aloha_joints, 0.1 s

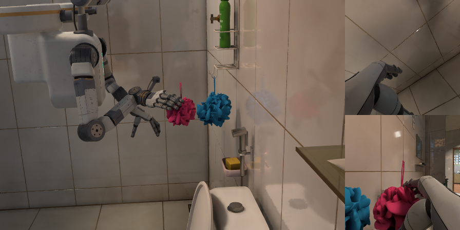R joints 1 18 -41 125 -77 -98 104, 412 -218 217, 79 -36 -50, 4 -78 62, 96, tips 16 -17 120, 22 107 124, 4 109 123, -12 105 122, -28 101 104. L joints 0 49 -63 134 -16 -78 76, 263 118 6, 0 0 -100, -100 0 0, 96, tips 15 12 123, 21 -106 124, 4 -106 125, -13 -107 122, -28 -104 102. Torso joints 550. Camera 338 -1730 627, 3 96 -28, 100 -4 -4
[-0.003, 0.854, -1.106, 2.342, -0.281, -1.356, 1.321, 1.00, 0.015, 0.012, 0.123, 0.021, -0.106, 0.124, 0.004, -0.106, 0.125, -0.013, -0.107, 0.122, -0.028, -0.104, 0.102, 0.010, 0.310, -0.721, 2.184, -1.343, -1.707, 1.814, 1.00, 0.016, -0.017, 0.120, 0.022, 0.107, 0.124, 0.004, 0.109, 0.123, -0.012, 0.105, 0.122, -0.028, 0.101, 0.104, 0.550]

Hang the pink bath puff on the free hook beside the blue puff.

[-0.003, 0.854, -1.106, 2.344, -0.280, -1.357, 1.321, 1.00, 0.015, 0.012, 0.123, 0.021, -0.106, 0.124, 0.004, -0.106, 0.125, -0.013, -0.107, 0.122, -0.028, -0.104, 0.102, 0.033, 0.173, -0.833, 2.129, -1.475, -1.721, 1.767, 0.99, 0.014, -0.010, 0.122, 0.021, 0.098, 0.126, 0.004, 0.106, 0.124, -0.012, 0.103, 0.123, -0.028, 0.101, 0.104, 0.550]
